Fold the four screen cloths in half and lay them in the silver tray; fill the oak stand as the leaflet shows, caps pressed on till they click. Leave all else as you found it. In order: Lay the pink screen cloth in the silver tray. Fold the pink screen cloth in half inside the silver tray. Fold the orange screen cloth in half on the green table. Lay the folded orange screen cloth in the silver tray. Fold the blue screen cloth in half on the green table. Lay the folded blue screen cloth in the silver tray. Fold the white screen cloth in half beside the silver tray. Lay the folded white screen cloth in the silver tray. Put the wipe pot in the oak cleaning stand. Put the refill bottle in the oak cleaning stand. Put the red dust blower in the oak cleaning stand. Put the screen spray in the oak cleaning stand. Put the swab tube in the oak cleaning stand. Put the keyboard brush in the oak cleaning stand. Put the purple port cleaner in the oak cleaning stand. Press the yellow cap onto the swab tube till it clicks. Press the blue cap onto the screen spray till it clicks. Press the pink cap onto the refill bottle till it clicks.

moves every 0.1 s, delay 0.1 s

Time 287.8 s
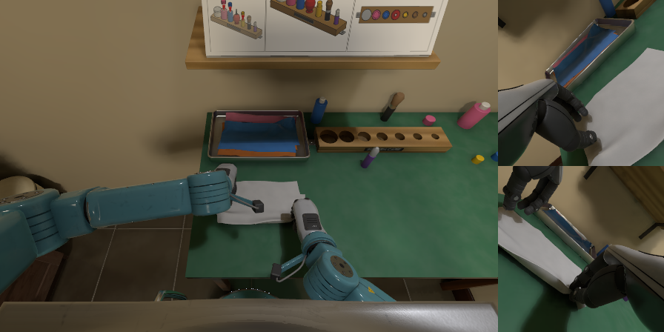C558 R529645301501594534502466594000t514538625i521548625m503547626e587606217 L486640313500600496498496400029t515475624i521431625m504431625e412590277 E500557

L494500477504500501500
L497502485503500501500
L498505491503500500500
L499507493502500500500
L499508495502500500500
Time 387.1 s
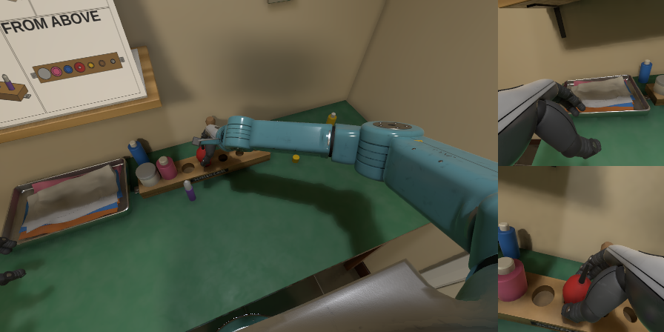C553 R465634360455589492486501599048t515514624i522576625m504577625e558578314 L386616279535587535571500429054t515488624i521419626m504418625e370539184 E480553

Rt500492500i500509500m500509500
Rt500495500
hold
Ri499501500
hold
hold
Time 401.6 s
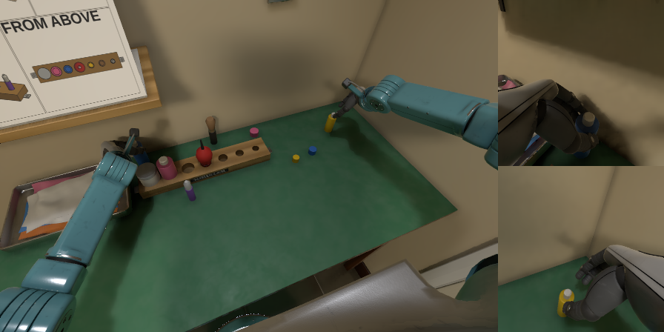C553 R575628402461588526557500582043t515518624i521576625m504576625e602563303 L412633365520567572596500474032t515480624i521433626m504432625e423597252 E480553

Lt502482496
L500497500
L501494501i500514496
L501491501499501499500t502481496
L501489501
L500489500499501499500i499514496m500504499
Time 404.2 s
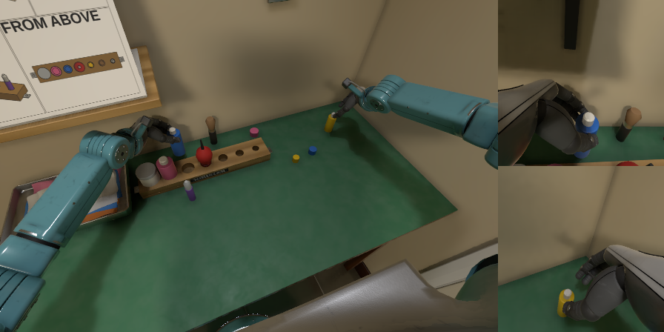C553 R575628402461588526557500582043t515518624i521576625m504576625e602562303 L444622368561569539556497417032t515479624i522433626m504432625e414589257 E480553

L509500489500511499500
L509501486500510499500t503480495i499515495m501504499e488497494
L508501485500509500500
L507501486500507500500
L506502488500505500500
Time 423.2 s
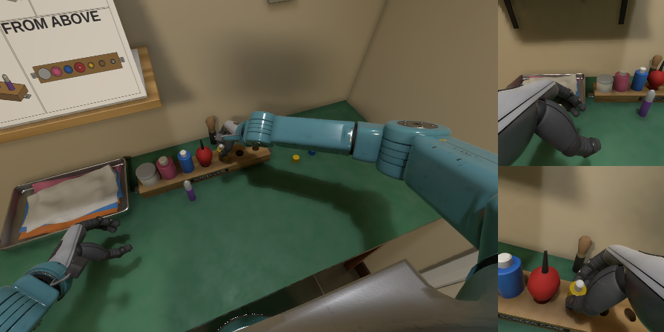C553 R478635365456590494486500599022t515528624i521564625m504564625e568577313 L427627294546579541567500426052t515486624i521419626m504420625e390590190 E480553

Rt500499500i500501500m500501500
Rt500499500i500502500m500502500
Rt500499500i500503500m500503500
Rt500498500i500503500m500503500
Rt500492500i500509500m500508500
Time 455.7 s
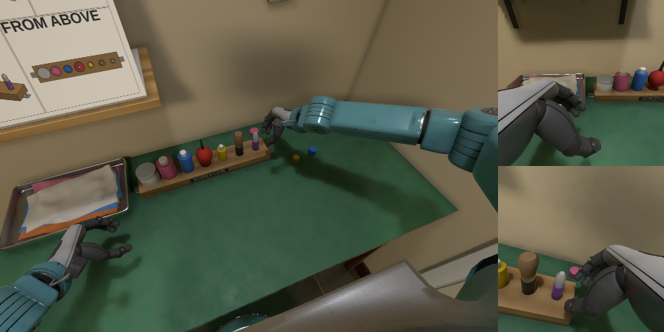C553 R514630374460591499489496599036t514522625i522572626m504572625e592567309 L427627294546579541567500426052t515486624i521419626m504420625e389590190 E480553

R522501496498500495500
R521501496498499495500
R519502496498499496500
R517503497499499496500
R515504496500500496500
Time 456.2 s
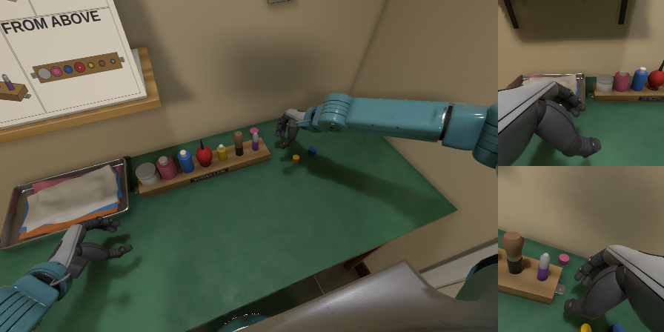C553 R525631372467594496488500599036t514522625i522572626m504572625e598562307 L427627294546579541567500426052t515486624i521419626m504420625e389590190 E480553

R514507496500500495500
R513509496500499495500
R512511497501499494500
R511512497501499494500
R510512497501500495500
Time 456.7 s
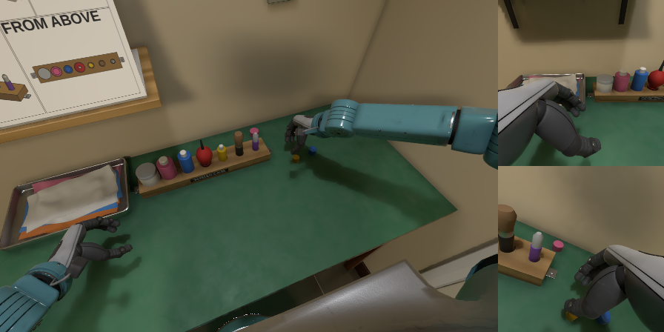C553 R533636370476597497487500599036t514522625i522572626m504572625e601562305 L427627294546579541567500426052t515486624i521419626m504420625e389590190 E480553

R509511497501500496500
R508509498500500496500
R505507499500500497500
R502504499
R501502499
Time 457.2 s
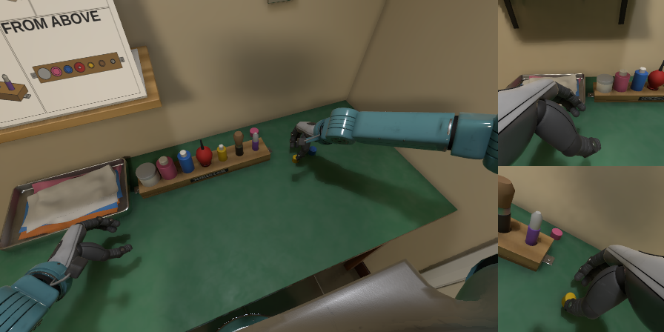C553 R537640369483598497487500599036t514522625i522572626m504572625e601563304 L427627294546579541567500426052t515486624i521419626m504420625e389590190 E480553

hold
hold
R500502500
R500503500m500499500
R500505500
R500506500t501501499
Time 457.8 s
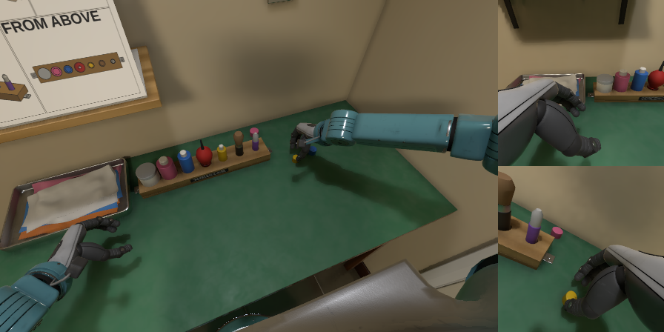C553 R537641369483598497487500599036t514522625i522572626m504572625e601564304 L427627294546579541567500426052t515486624i521419626m504420625e389590190 E480553

R500506500
R500506500i500499500
R500506500
R500505500
R500505500
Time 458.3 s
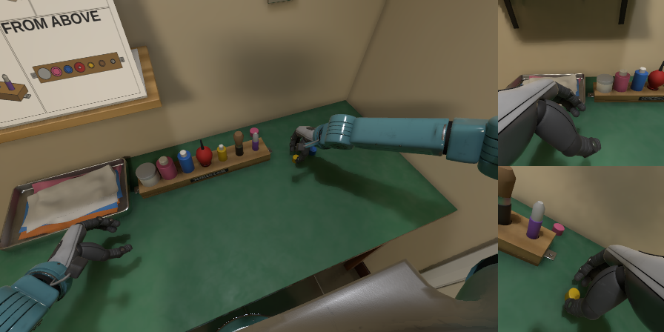C553 R537645368483598497487500599034t515523624i521571626m504571625e600565304 L427627294546579541567500426052t515486624i521419626m504420625e389590190 E480553

R500505500
R500505500
R500504500
R500503500
R500502500
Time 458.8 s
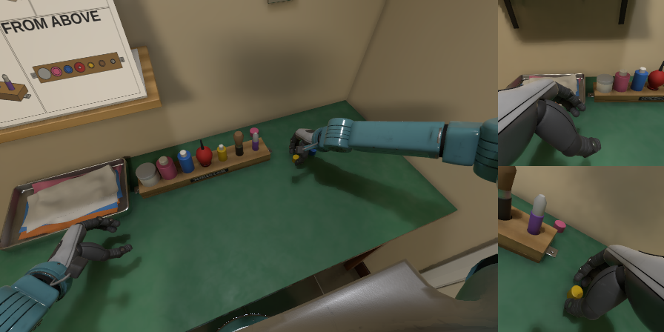C553 R537647368483598497487500599034t515523624i521571626m504571625e599567304 L427627294546579541567500426052t515486624i521419626m504420625e389590190 E480553

hold
hold
Rt500501500i500496499m500498500
Rt500504500i500494499m500495500
hold
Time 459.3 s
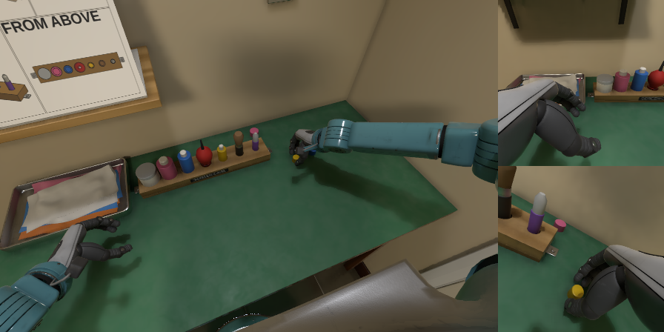C553 R537648368483598497487500599032t515523624i521569625m504570625e599567304 L427627294546579541567500426052t515486624i521419626m504420625e389590190 E480553

Ri500496500m500495500
Rt500503500i500497500m500495500
Ri500497500m500495500
Rt500503500i500497500m500495500
Rt500503500i500497500m500495500
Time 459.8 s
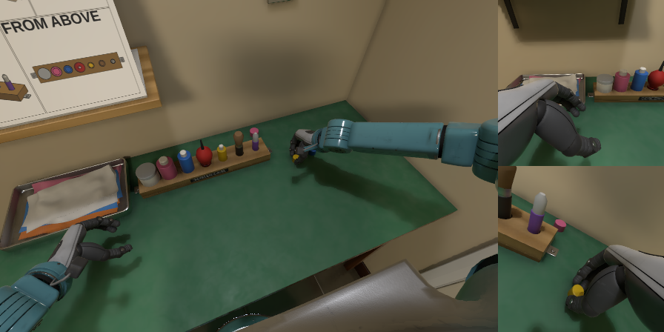C553 R537648368483598497487500599020t516528624i521562625m504562625e599567304 L427627294546579541567500426052t515486624i521419626m504420625e389590190 E480553

Rt500503500i500497500m500495500
Rt499499500i500496500m500500499
Rm500501499
Rt500502500i500501500m500499500
Rt501515497i499495498m500494499
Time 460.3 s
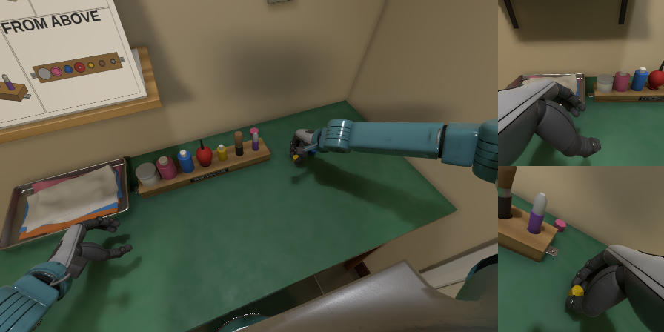C553 R537648368483598497487500599018t515527624i522559625m504561625e599567304 L427627294546579541567500426052t515486624i521419626m504420625e389590190 E480553

Rt502524493i499488495m501491497
Rt502520494i499489496
Rt502521492i499488495m501490495
hold
Rt501521492i499488495
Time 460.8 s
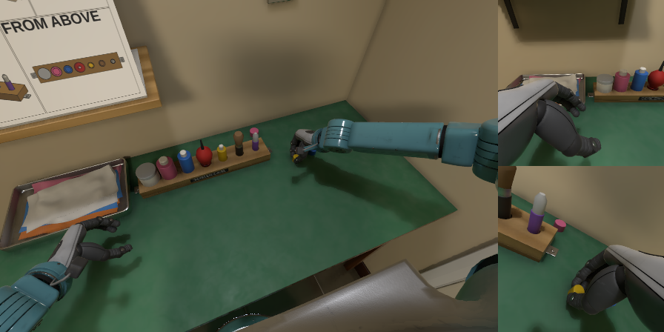C553 R537648368483598497487500599012t516532624i521557624m504560626e599567304 L427627294546579541567500426052t515486624i521419626m504420625e390590190 E480553

Rt501522492m500489495
Ri499487495
Rt501523491
hold
Ri499487494m501489495
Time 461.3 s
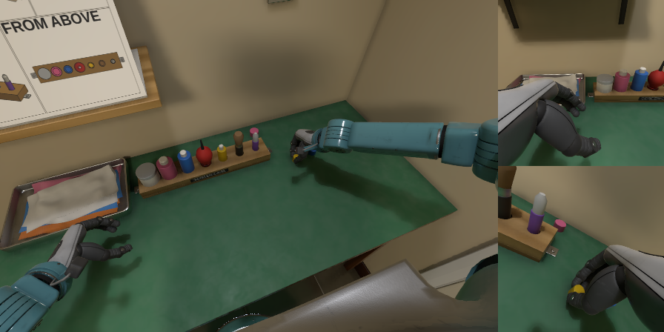C553 R537648368483598497487500599011t516532624i521557624m503559625e599567304 L427627294546579541567500426052t515486624i521419626m504420625e389590190 E480553

Rt501524491i499486494
Rm501488495 L502501501
Rt501525490 L507503503501501499500
Rm501488494 L514505505502502498500e516515500
L520507508503502497500e527524500
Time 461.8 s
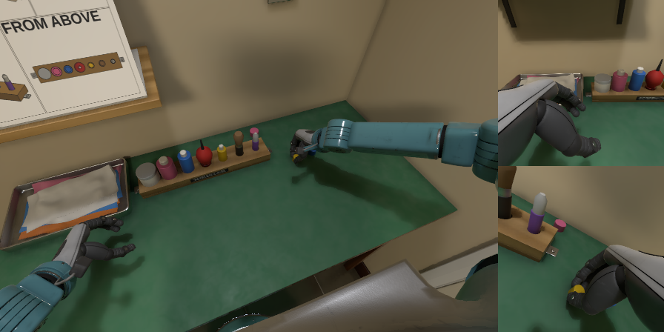C553 R537648368483598497487500599011t516532624i522557624m503559626e599567304 L429628295547578541566500425052t515486624i521419626m504420625e390591190 E480553

L526508510503502497500e535528500
Rt501526489i499485494 L530508511503502496500e542528501
Rm501487494 L531509511504502496500e548527501
Rt501527489 L532509511504502496500e551524501
Ri497486493 L531507511503501496500e551520502
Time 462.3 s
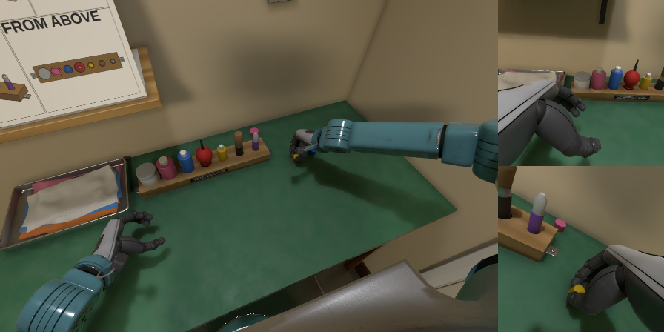C553 R537648368483598497487500599010t517533623i523556624m503560625e599567304 L444632301554572544563500422052t515486624i521419626m504420625e410605191 E480553

Rt501527488m502486493 L528505510503500497500e547514502
L523504508502500498500e540510502
L517502506502500498500e531506502
L511501503e520503501
L505500502
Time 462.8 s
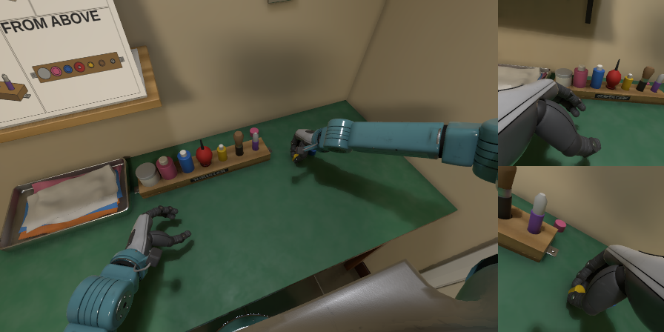C553 R537647368483598497487500599010t516533623i521556624m504560625e599567304 L457634305558567546562500422052t515486624i521419626m504420625e432612192 E480553

hold
hold
hold
R499498499501500499500
R499495499502500497500
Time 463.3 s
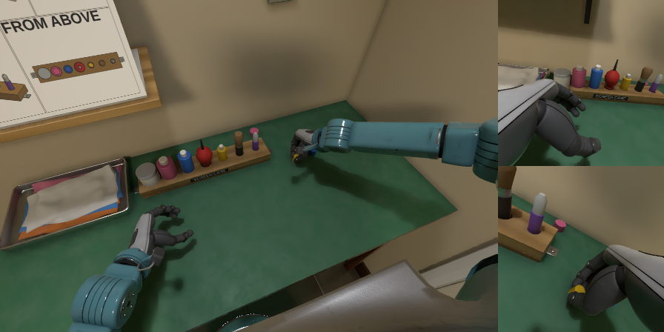C553 R537647368483599498487500599010t516533623i521556624m504560625e599567304 L458634306558567547563500422052t515486624i521419626m504420625e435612192 E480553

R498493499502500496500
R497491499502500496500
R497490499502500495500
R497489498502500495500e500493503
R497488498502500496500
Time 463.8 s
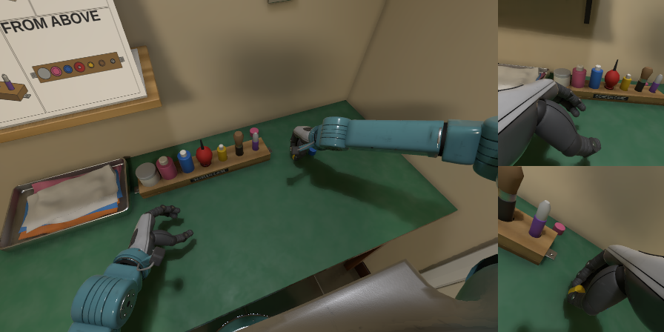C553 R536643368491600501487497599010t516533623i521556624m504560626e599566304 L457634305558567547563500422052t515486624i521419626m504420625e435612192 E480553

R497488498t501527489i500486494m501485492
R495489496
R492488496500499499500
R487487494i498488495m500484492
R483486491
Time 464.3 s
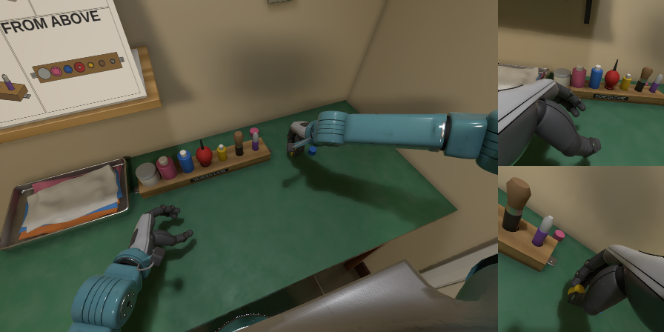C553 R533637366494600503486496599010t515533623i523555624m506561626e599564305 L457634306558567547563500422052t515486624i521419626m504420625e435612192 E480553

R480486489500499500500
R477486489
R475486489500499500500
R474486488500499500500t502527489m499483491
R473488488500498500500e486500509
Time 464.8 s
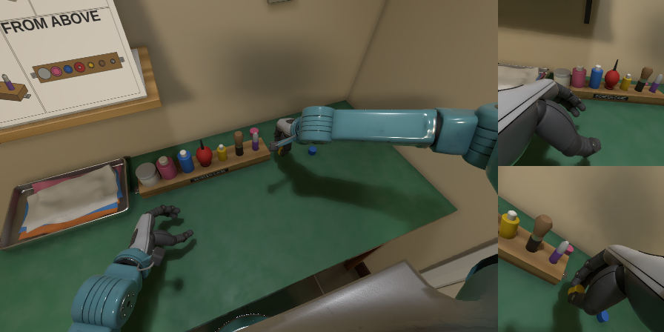C553 R521629360494600503484496599010t515533623i523555624m506561626e595564308 L457634305558567547563500422052t515486624i521419626m504420625e435612192 E480553

R473490489e484500510
R471491490500499500500
R469492490499498500500
R466492491
R463493491500498500500
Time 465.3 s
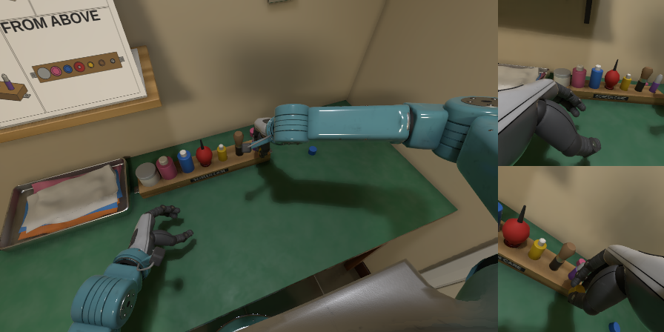C553 R506624355494600503481496598010t515533623i523555624m503560625e586565313 L457634305558567547563500422052t515486624i521419626m504420625e435612192 E480553

R463494493500497500500
R465494495500497500500e471500508
R470495497500497500500e474499507
R475497500e478500505
R480500506500498501500e483501503
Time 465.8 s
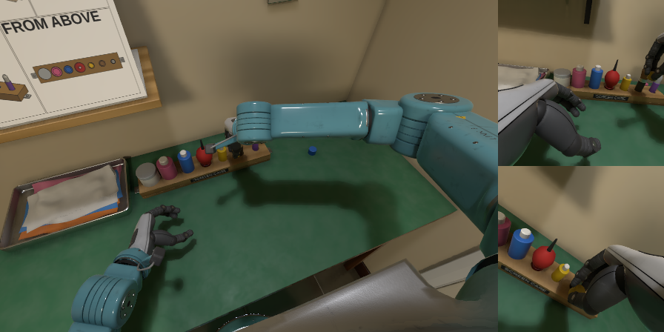C553 R488621352494600502477497597010t515533623i523555624m503560625e571567318 L457634306558567547563500422052t515486624i521419626m504420625e435612192 E480553

R484500511501498501500e485499503
R486501515501498500500
R486502518500498500500
R488503517500498500500
R491503515
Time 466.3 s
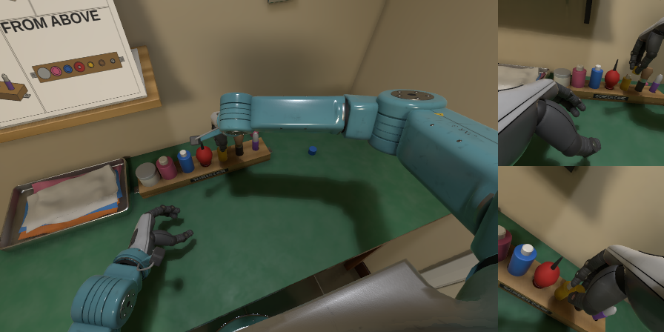C553 R479621359494600502473496596010t515533623i523555624m503560625e562566319 L457634305558567547563500422052t515486624i521419626m504420625e435612192 E480553

R495503511t503527489m502483491
R497503508
R499504506
R499504505
R500504504
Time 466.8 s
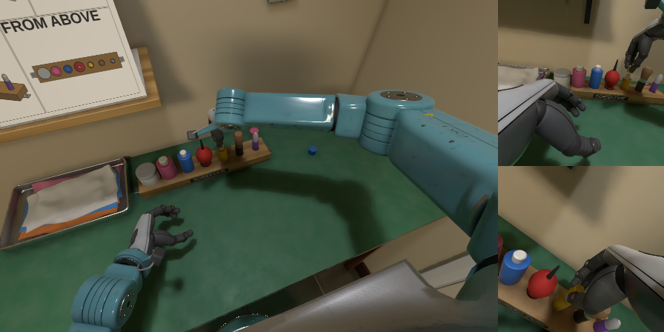C553 R477623364494600502473496596010t516533623i523555624m505560625e557567319 L457634305558567547563500422052t515486624i521419626m504420625e435612192 E480553

R500503502
hold
hold
hold
R500501500499500499500
R500501501498500498500
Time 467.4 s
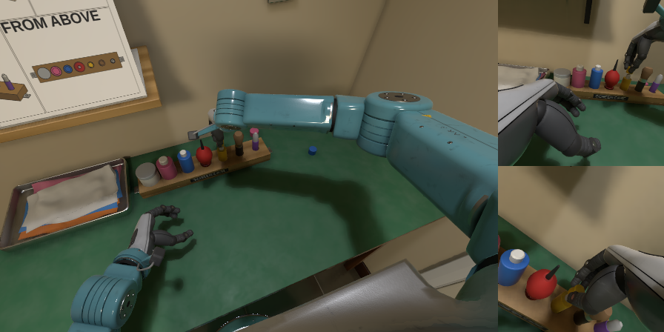C553 R477624365494600502473496596010t516533623i523555624m505560625e557567319 L457634305558567547563500422052t515486624i521419626m504420625e435612192 E480553

R499501501497500497500
R499501501496500496500
R500501501497500497500
R500502500498500498500
R500503500
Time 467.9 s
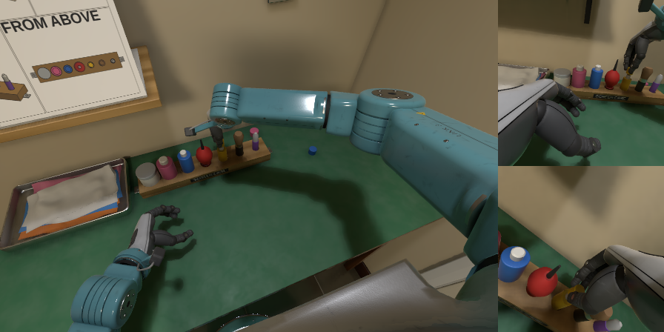C553 R477625365499600497473503596010t516533623i523555624m505560625e554566319 L457634305558567547563500422052t515486624i521419626m504420625e435612192 E480553

R500503500
R501503500t503527489m500482490
R501504500
R500504500
R499504500
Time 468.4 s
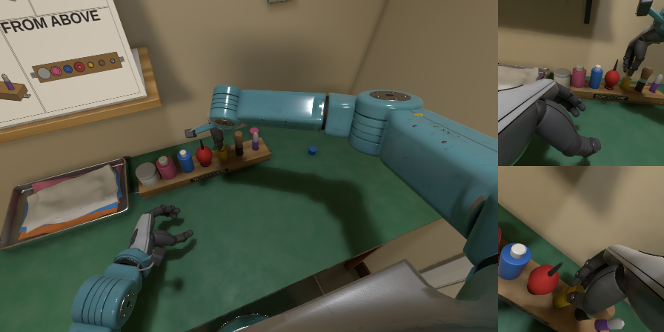C553 R477627365500600496473504596010t517533624i523555624m505560625e553567319 L457634305558567547563500422052t515486624i521419626m504420625e435612192 E480553

R500503500
R500502500
R500502500
hold
hold
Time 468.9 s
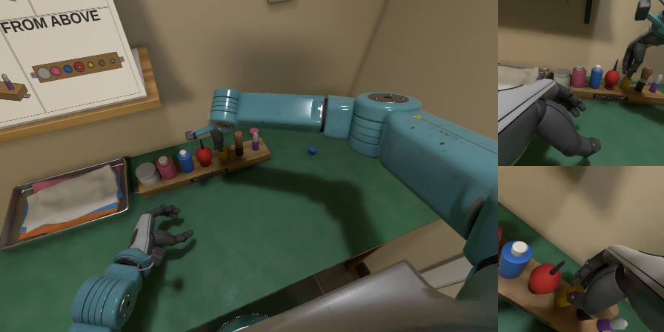C553 R477628365500600496473503596010t517533624i523555624m506560625e553567319 L457634305558567547563500422052t515486624i521419626m504420625e435612192 E480553

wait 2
R500501500
R500502500
R500502500
R500502500
R500503500
R500503500
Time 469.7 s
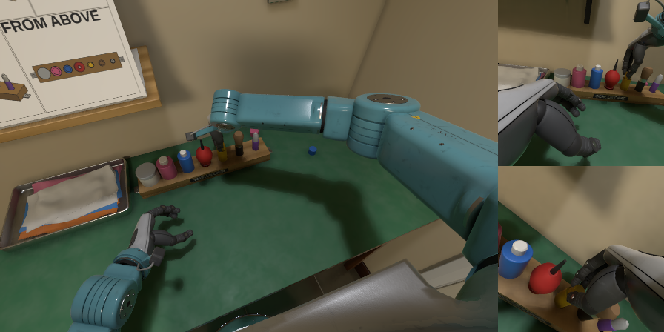C553 R477629365499600496473503596010t517533624i523555624m506560625e553568319 L457634305558567547563500422052t515486624i521419626m504420625e435612192 E480553

R500504500i497489496
R500505500
R501506499
R501506499499500499500
R501506500
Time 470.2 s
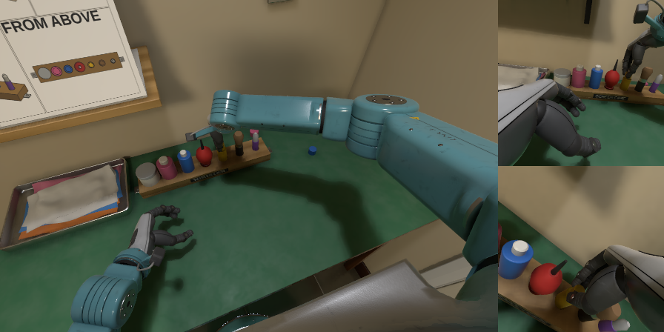C553 R477629365499600497473503596010t517532624i521556624m505559624e552568319 L457634306558567547563500422052t515486624i521419626m504420625e435612192 E480553

hold
R501506499
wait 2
R501505499
hold
R501503499
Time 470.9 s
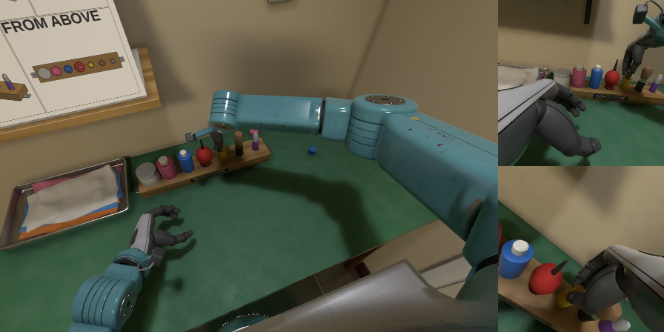C553 R477630365500600496473503596010t518532624i521555624m505559624e552568319 L457634306558567547563500422052t515486624i521419626m504420625e435612192 E480553

R501502499
R501501499
R501500499
R501498500t500528488
R501497500
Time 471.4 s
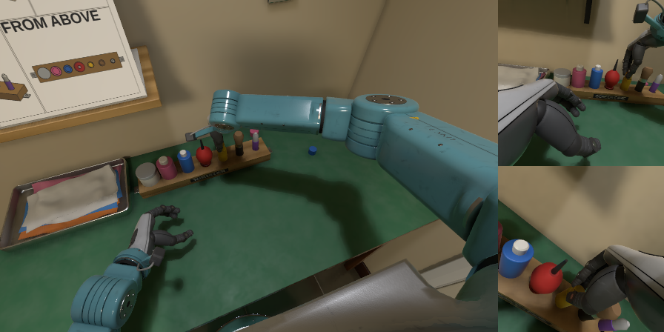C553 R477629365500600496473504596010t518532624i521555624m505559624e552568319 L457634305558567547563500422052t515486624i521419626m504420625e435612192 E480553

R500497500
R500497500e500495502
hold
R500498500
hold
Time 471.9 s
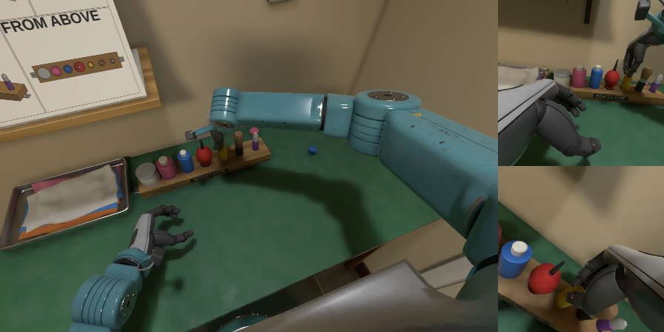C553 R477628365500600496473504596010t517532624i521555624m505559624e552567319 L457634305558567547563500422052t515486624i521419626m504420625e435612192 E480553

hold
hold
Rt499528488
hold
R500501500
hold
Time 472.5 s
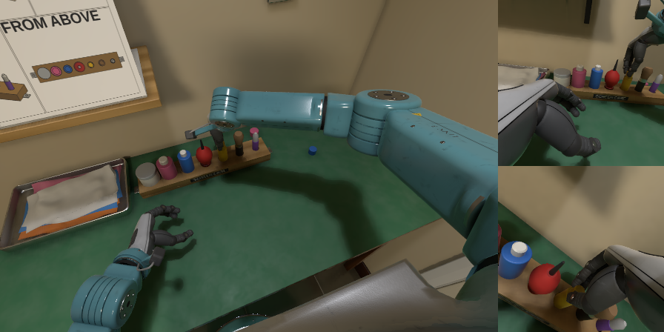C553 R477628365500600496473504596010t517532624i521555624m505559624e552566319 L457634305558567547563500422052t515486624i521419626m504420625e435612192 E480553

R500502500
R500502500
R500502499
R500502499
R500502500
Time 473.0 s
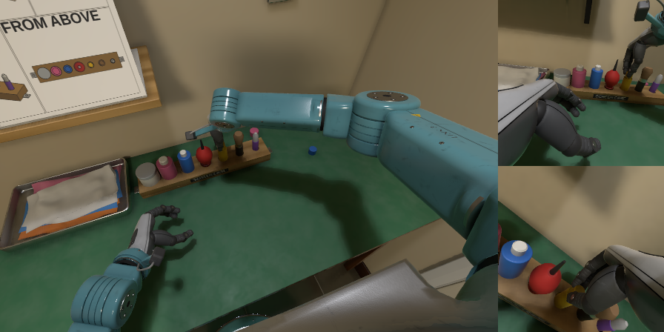C553 R477629365500600496473504596010t517532624i521555624m505559624e552567319 L457634305558567547563500422052t515486624i521419626m504420625e435612192 E480553

R500503500
R500503500
R501503500
R501504500
R501506499
R501507499
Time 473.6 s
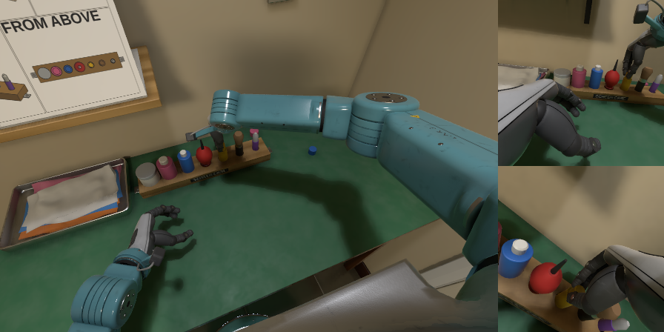C553 R477629365500600496473504596010t517532624i521555624m505559624e552567319 L457634306558567547563500422052t515486624i521419626m504420625e435612192 E480553

hold
R501508500
hold
hold
R502505499t499528488i500491496
R501503499
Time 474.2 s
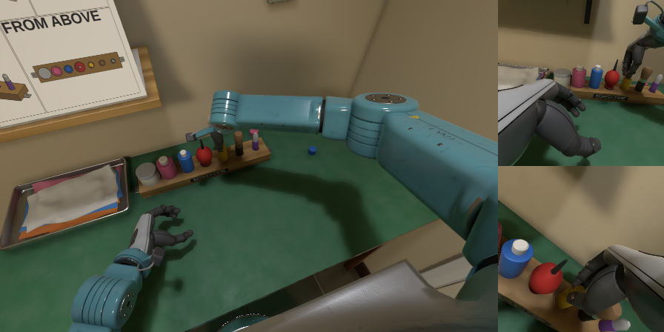C553 R477630366500600496473503596010t517532624i521555624m505559624e552568319 L457634306558567547563500422052t515486624i521419626m504420625e435612192 E480553

R501501500
R500500500t499522492i499494498m499487494 L500500500
R500500500t499507498i499498499m500495498
Rt500499500i499500500m501500500
Rt500499500i500501500m501501500
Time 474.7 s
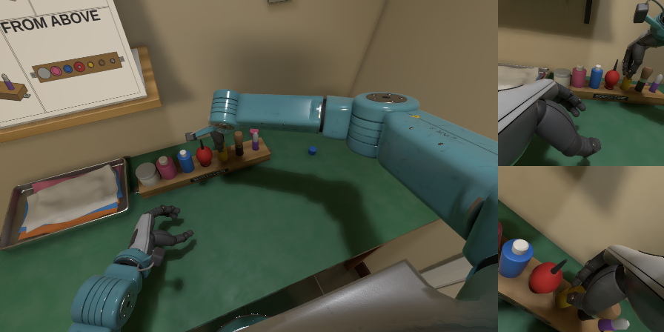C553 R477629365500600496473504596012t516531624i521555624m505560624e552567319 L457634305558567547563500422052t515486624i521419626m504420625e435612192 E480553

Rt500499500i500502500m501502500
R500500500t500499500i500503500m500502500
Rt500496500i500508501m500506500
Rt500490500i500515501m499512500
Rt499493500i500512501m499509500
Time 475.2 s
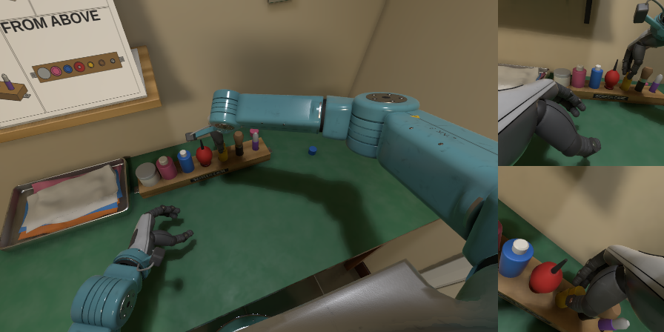C553 R477629365500600496473504596022t516526624i521562625m505565625e552567319 L457634305558567547563500422052t515486624i521419626m504420625e435612192 E480553

hold
Rt499500500i500503500
hold
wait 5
R500498500
R500496500
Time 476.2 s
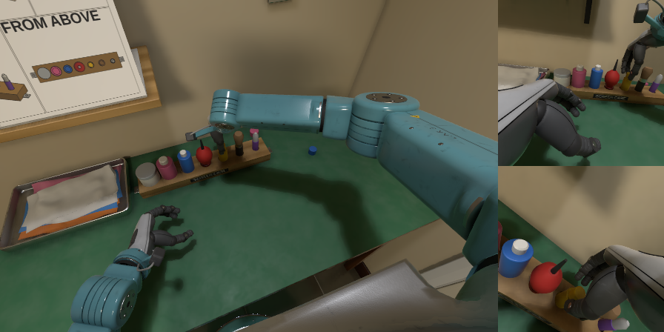C553 R477629365500600496473504596036t515521624i521572625m504572625e552567319 L457634305558567547563500422052t515486624i521419626m504420625e435612192 E480553

R500493500
R500491500
R500490499
R500490499
R501491499
